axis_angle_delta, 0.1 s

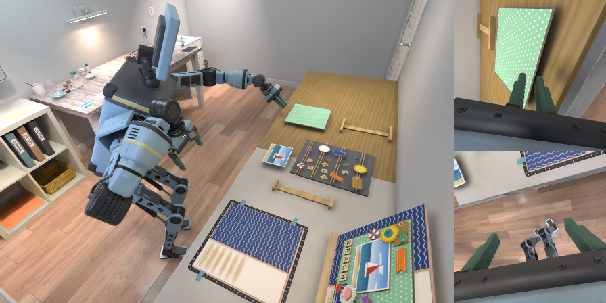R 302 -338 246, 22 13 -97, -48 -85 -22, 110. L 790 287 64, 68 -39 -62, -54 30 -79, 17. Base. Camera 446 -1041 819, -1 78 -63, 100 -4 -7

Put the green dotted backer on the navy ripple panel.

right position: 0.0 0.0 0.0
left position: 0.5 -0.2 -1.0; rotation: -0.51 -0.86 0.00 3.9
base: 0.0 0.0 0.0
